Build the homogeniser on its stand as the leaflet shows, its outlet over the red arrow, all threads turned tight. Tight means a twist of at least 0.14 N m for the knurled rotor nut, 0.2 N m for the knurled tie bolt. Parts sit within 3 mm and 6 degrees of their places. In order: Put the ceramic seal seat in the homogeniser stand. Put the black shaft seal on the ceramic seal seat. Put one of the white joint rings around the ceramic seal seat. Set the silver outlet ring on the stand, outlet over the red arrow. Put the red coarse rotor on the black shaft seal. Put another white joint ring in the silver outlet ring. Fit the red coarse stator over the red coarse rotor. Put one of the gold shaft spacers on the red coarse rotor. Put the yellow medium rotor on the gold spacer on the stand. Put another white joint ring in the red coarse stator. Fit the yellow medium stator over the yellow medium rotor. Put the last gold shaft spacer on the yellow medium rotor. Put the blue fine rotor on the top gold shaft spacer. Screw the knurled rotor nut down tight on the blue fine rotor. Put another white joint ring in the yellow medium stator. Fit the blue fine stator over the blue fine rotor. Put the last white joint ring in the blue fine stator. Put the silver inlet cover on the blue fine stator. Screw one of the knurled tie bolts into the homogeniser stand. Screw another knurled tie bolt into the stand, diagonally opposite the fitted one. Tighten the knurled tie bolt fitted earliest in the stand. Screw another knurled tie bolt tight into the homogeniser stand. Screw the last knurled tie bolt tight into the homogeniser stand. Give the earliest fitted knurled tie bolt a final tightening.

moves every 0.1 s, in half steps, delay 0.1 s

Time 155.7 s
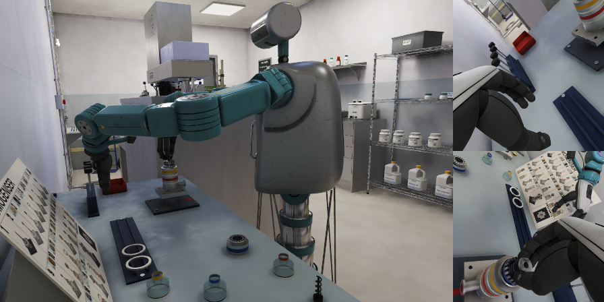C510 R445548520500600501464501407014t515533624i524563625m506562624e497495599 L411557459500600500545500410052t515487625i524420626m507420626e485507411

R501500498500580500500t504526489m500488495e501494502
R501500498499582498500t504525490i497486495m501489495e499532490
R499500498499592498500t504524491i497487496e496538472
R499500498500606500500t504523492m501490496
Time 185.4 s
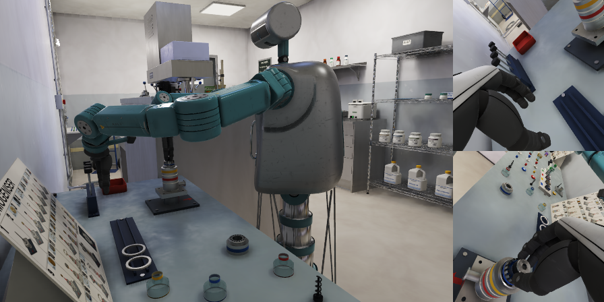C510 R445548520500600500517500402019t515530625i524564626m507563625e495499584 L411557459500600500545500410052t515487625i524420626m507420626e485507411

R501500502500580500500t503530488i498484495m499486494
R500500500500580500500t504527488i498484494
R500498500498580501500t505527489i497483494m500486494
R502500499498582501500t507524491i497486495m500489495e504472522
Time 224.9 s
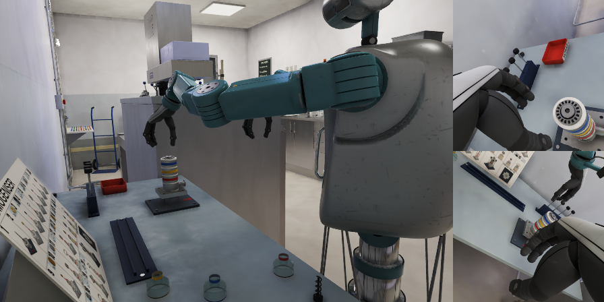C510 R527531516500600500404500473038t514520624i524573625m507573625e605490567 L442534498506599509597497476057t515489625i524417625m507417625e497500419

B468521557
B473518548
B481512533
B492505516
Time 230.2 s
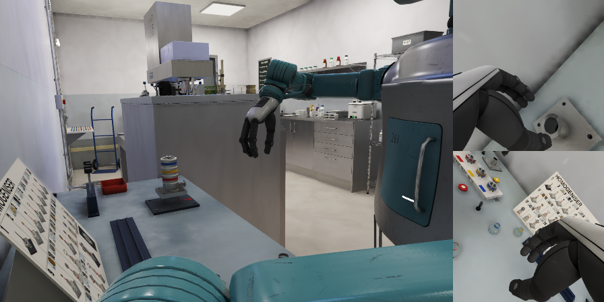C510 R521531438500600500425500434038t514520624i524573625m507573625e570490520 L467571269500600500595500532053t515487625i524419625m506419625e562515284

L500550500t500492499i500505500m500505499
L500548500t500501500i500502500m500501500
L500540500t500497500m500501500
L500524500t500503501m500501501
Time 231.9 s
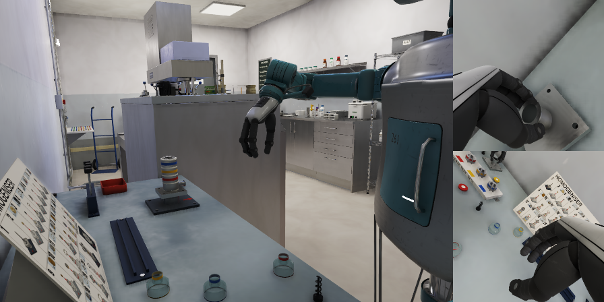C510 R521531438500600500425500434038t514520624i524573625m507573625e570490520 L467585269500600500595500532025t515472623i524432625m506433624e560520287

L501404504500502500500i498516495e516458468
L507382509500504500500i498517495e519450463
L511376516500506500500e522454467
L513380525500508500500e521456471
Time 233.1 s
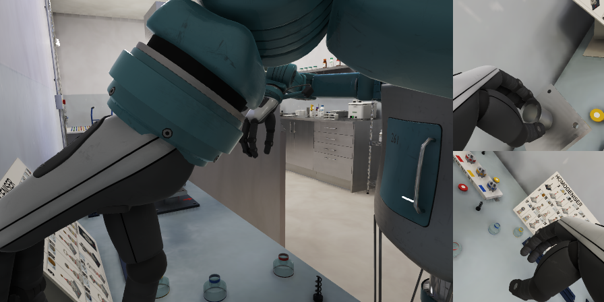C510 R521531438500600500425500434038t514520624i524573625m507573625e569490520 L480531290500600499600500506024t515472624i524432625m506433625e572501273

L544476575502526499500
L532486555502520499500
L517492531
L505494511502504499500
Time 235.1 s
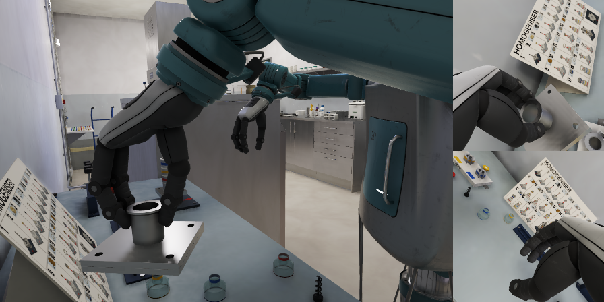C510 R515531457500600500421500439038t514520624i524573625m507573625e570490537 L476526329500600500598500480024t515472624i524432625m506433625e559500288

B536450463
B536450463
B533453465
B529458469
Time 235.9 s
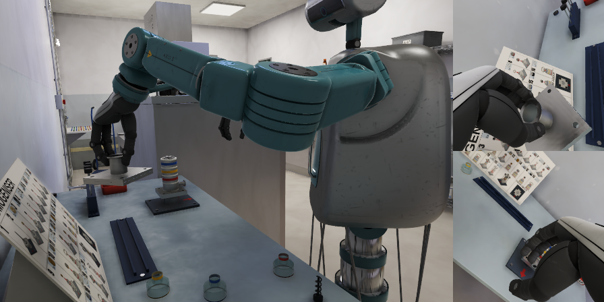C510 R507531520500600499410499456038t514520624i524573625m507573625e576490587 L443526402500600500592500461024t515472624i524432625m506433625e516500346

B506495495
B515489489
L498496507 B526480480
B535473473
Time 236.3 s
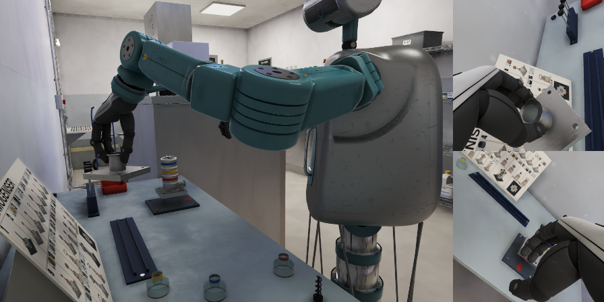C510 R506530526499600500409500458038t514520624i524573625m507573625e576490594 L439526409500600500591500458024t515472624i524432625m506433625e508500355

B542467468
B546463465
B548460463
B549460463
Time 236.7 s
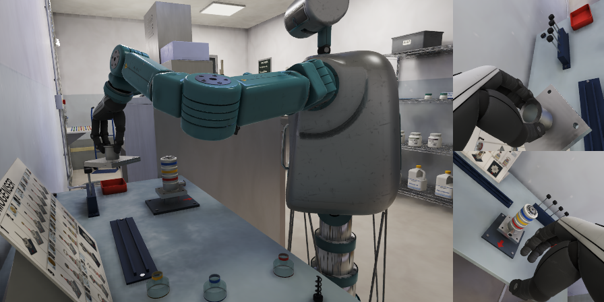C510 R501531552500600500406500466038t514520624i524573625m507573625e577490610 L425526441500600500587500451024t515472624i524432625m506433625e491500377

B547462464
B542466467
B536472472
B528478478
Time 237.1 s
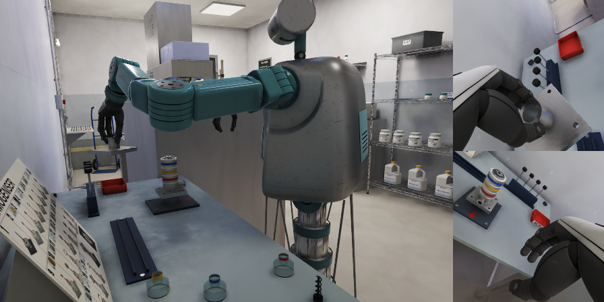C510 R499531585500600500403500477038t514520624i524573625m507573625e581490634 L410526484500600500581500441024t515472624i524432625m506433625e469500412

B519485485
B509493493
hold
hold
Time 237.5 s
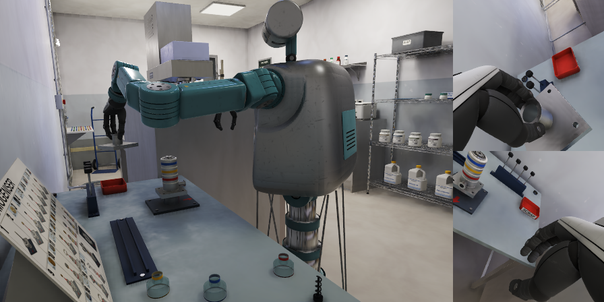C510 R499531600500600500402500482038t514520624i524573625m507573625e583490645 L406526503500600499578500437024t515472624i524432625m506433625e461500428

hold
hold
hold
hold
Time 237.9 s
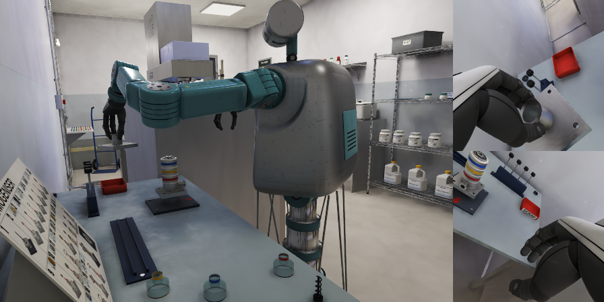C510 R499531599500600500402500481038t514520624i524573625m507573625e583490644 L406526502500600500578500438024t515472624i524432625m506433625e461500428

hold
hold
L526494511500508500500
L553492524500518500500
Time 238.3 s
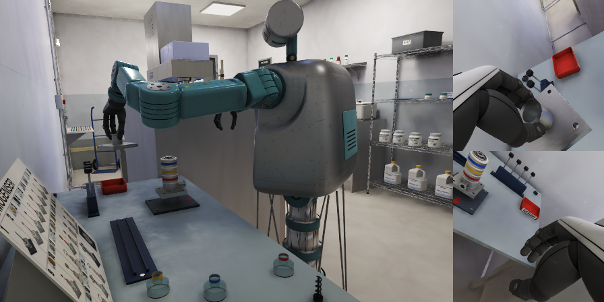C510 R499531599500600500402500481038t514520624i524573625m507573625e583490644 L406526502500600500578500437024t515472624i524432625m506433625e462500427

L579494536500526500500
L591494543500530500500
L598500545500532500500
L599504547500532500500
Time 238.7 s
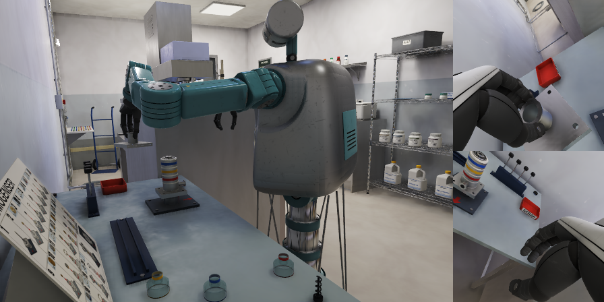C510 R499531599500600500402500481038t514520624i524573625m507573625e583490645 L423526510500600500564500424024t515472624i524432625m506433625e462500426

L596514545499532498500
L589520541501530498500
L565528529502522499500
L538530518500514500500
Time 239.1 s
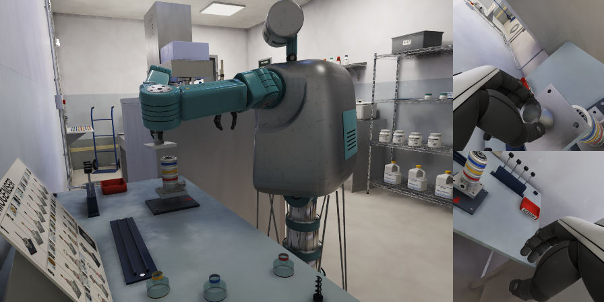C510 R499531599500600500402500481038t514520624i524573625m507573625e583490645 L440529518500600500548500412024t515472624i524432625m506433625e462502427

L517518508
L505504503
hold
hold
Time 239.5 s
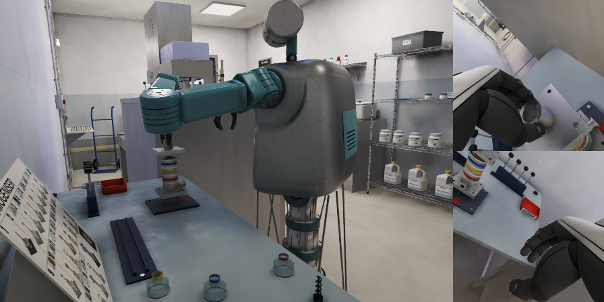C510 R499531599500600500402500481038t514520624i524573625m507573625e583490645 L445534520500600500543500410024t515472624i524432625m506433625e462504428

hold
hold
hold
L499494498
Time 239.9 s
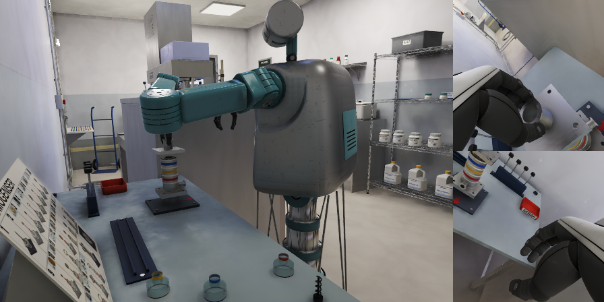C510 R499531599500600500402500481038t514520624i524573625m507573625e583490645 L445534520500600500543500410024t515472624i524432625m506433625e462504428

L499494496
hold
hold
hold
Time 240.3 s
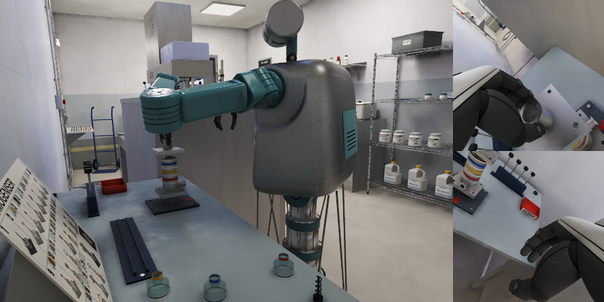C510 R499531599500600500402500481038t514520624i524573625m507573625e583490645 L445534519500600500543500410024t515472624i524432625m506433625e462503427

L504502499504504499500
L503510497508506500500
L503514495
L501514498
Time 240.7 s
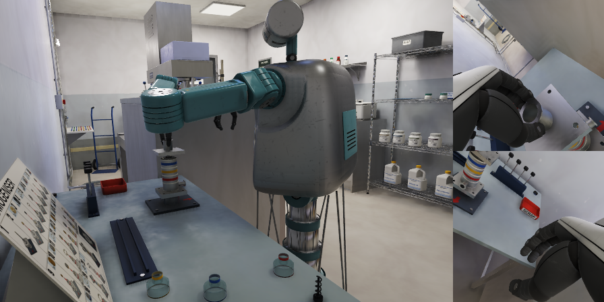C510 R499531599500600500402500481038t514520624i524573625m507573625e583490645 L445536519500600502541502409024t515472624i524432625m506433625e463503425

L502514499
L502512501
hold
hold
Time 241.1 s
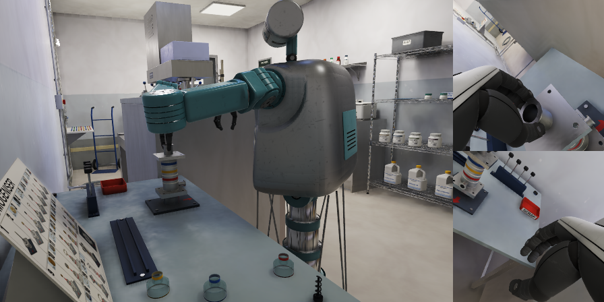C510 R499531599500600500402500481038t514520624i524573625m507573625e583490645 L445540519500600503541503409024t515472624i524432625m506433625e465504424

L500496500
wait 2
L502500499t502476492i498515496m500511496
Lt501490497i499506498m500505498
Lt500501500i500499500m500499500
Lt500501500
Lt500501500i500498500m500498500
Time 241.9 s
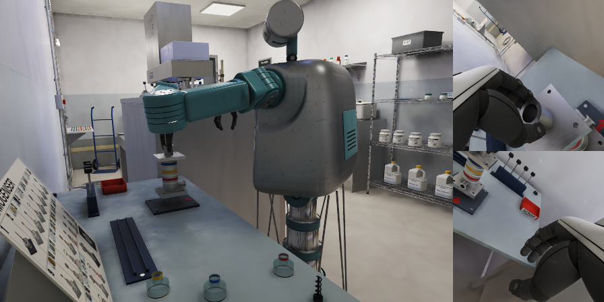C510 R499531599500600500402500481038t514520624i524573625m507573625e583490645 L445540519500600503541503409026t515473624i524431625m506432625e465504424

Lt500501500i500498500m500498500
Lt500504500i500496500m500496500
Lt500511500i500491500m500491500
Lt500513500i500489500m500489500
Li500493500m500492500
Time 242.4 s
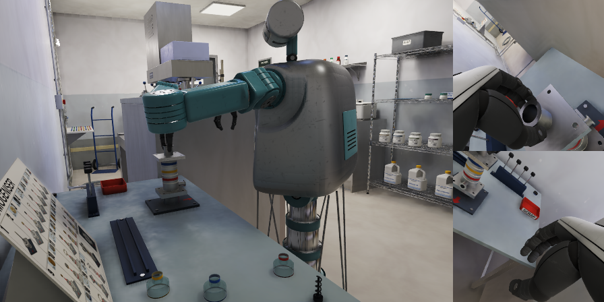C510 R499531599500600500402500481038t514520624i524573625m507573625e583490645 L446540519500600503540503409042t515481624i524423625m506424625e465504424

hold
Lt500501500
hold
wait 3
L500496500
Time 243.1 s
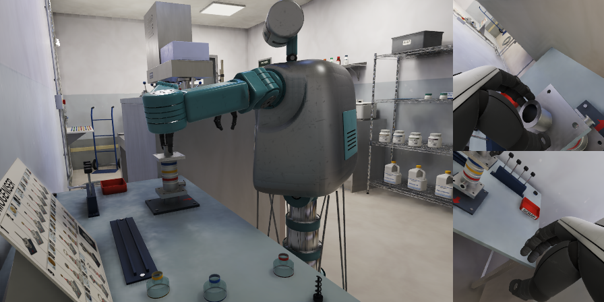C510 R499531599500600500402500481038t514520624i524573625m507573625e583490645 L445540519500600503541503409054t515488624i524419625m506419625e465504424

L500476500
L498452501t501498500i500502500m500502500
L485446498500494500500t501494500i500505500m500505500
L467452493500486500500m500505500
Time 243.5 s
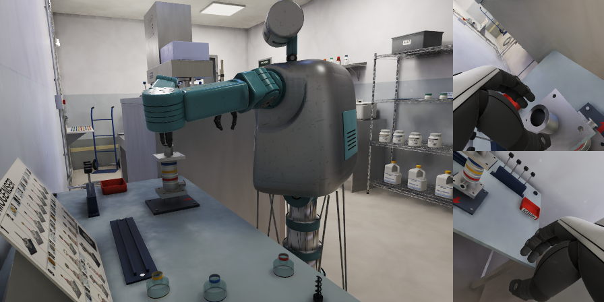C510 R499531599499600500402500481038t514520624i524573625m507573625e583490645 L444532519500600503542503409050t515486624i524421625m506421625e463502425

L434468486500470500500t500498500i500501500m500501500
L401482480500456500500t500490499i499505499m500505499
L381500476498446499500t500501500i500501500m500501500e485502521
L374512474498442499500t500493499i500505499m500505499
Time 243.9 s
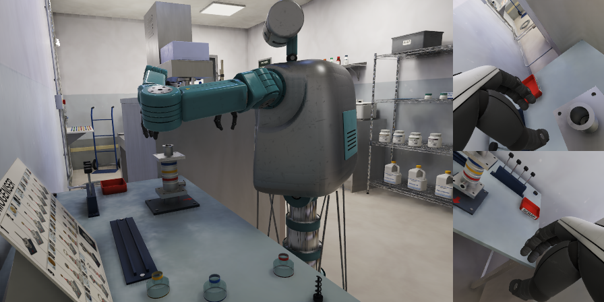C510 R499531599499600500402499481038t514520624i524573625m507573625e583490645 L429528516500600503562503421039t515479624i523425625m506425625e462502427

L372522474498442501500t500503500i500499500m500499500
L372530474499442502500
L374536474496442501500t500504501
L376542475496444501500
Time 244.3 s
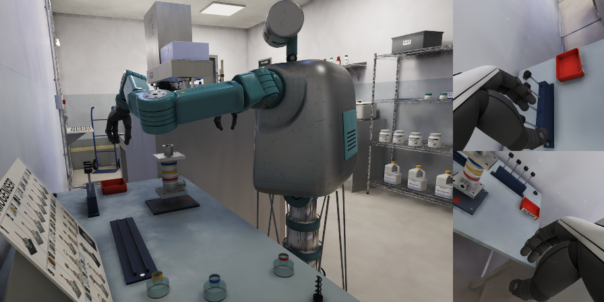C510 R499531599499600500402500481038t514520624i524573625m507573625e583490645 L400533510500600501590500457041t515481624i523425625m506425625e457505437

L385552477498448501500
L394560478499452502500
L422558483499464502500
L454552490499478502500
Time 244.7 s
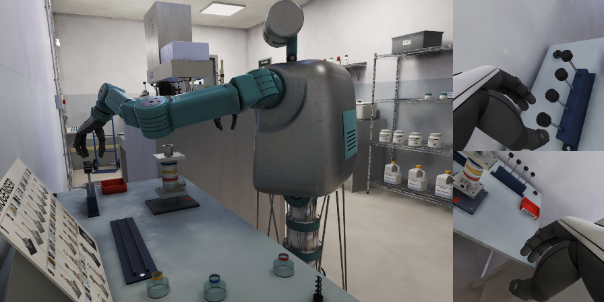C510 R499531599500600500402500482038t514520624i524573625m507573625e583490645 L379544505501600501599499489042t515482625i523425625m506425625e453509450

L480534495
L493514498
hold
L500500500
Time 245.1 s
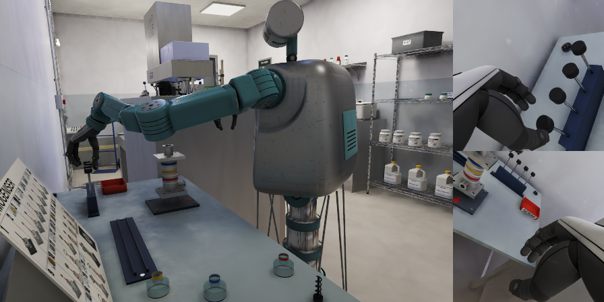C510 R499531599499600500402499481038t514520624i524573625m507573625e583490645 L376549505500600500600500493042t515482625i523425625m506425625e452511452

hold
L500506500t500494500i500504501m500504501
L502516499
L506526500t500494500i500504500m500505500
L506528500m500502499
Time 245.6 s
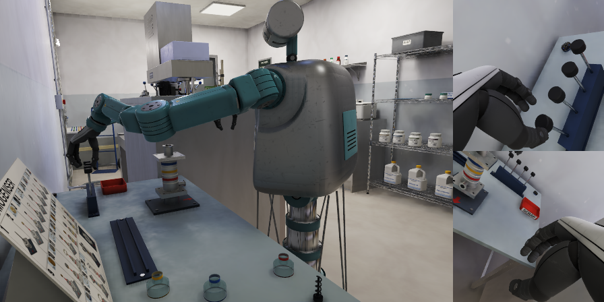C510 R499531599500600500402500481038t514520624i524573625m507573625e583490645 L376551505500600500600500493034t515477625i523428626m506428626e453512452

L504524499498498501500t500493499i500504499m500504499
Lt500497500i500504500m500504500
L502504499500500500500t500493500i500509500m500509500
Lt500491500i500511500m500511500
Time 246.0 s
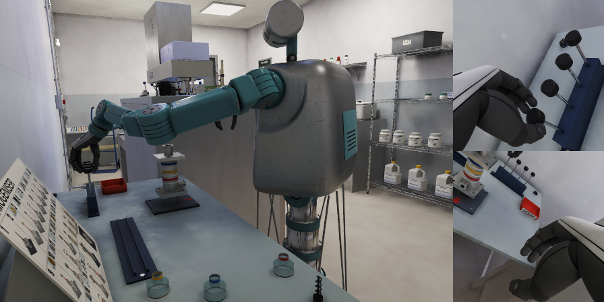C510 R499531599500600500402500481038t514520624i524573625m507573625e583490645 L377555505500600499600500494025t516472624i523432625m506433625e453513451

L500500500t500497500i500501500m500501500
Lt501490497i500501499m500501498
Lt501482493i499504497m500504496
Lt501482493i499508497m500508496
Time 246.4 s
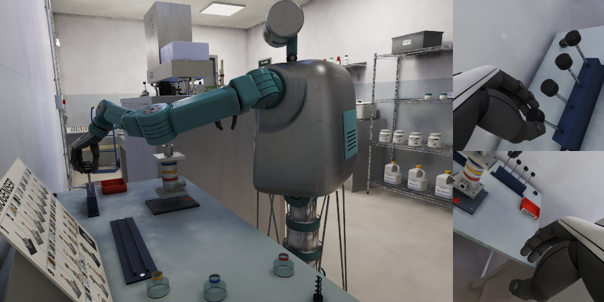C510 R499531599499600500402500481038t514520624i524573625m507573625e583490645 L377555505500600500600500493019t516470625i524435626m506435625e453513451

L500488500t501482494i499510497m500510497
L498464501
L498434501m499509497e492470500
L500406500e488458503
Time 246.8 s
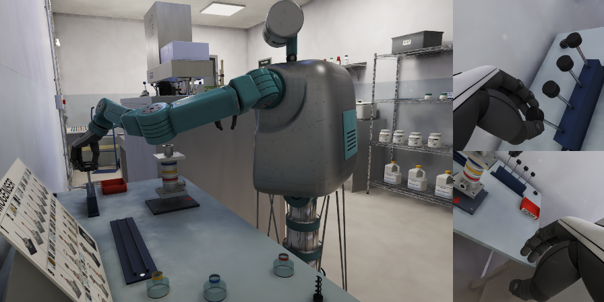C510 R499531599500600500402500481038t514520624i524573625m507573625e583490645 L377552505500600500600500494017t515468624i524436625m507436625e453512451

L504396501500504500500e490458503
L512406505500512500500e494466500
L523422508500526500500e499472488
L539432514500544500500
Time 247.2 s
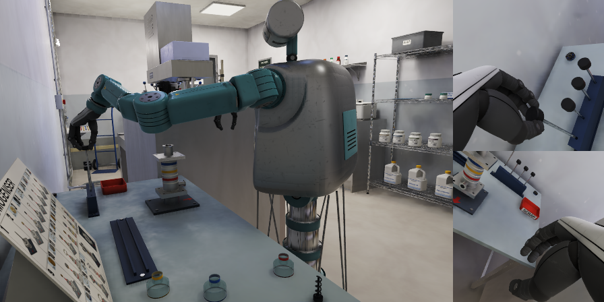C510 R499531599500600500402500481038t514520624i524573625m507573625e583490645 L378532505499600500599501490016t515468624i524436625m506437625e451504451

L552438516499560498500
L560442520499568498500
L562446522500572500500
L564450521500574500500
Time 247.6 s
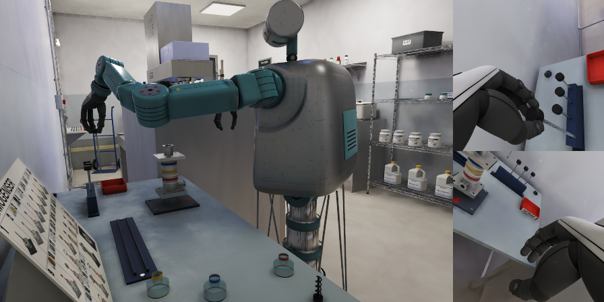C510 R499531599500600500402500481038t514520624i524573625m507573625e583490644 L390518509499600499585500447016t515468624i524436625m506437625e452500445

L564454521501574498500
L565456523501574498500
L563460524499574498500
L563462524499574498500t503482494i498509497
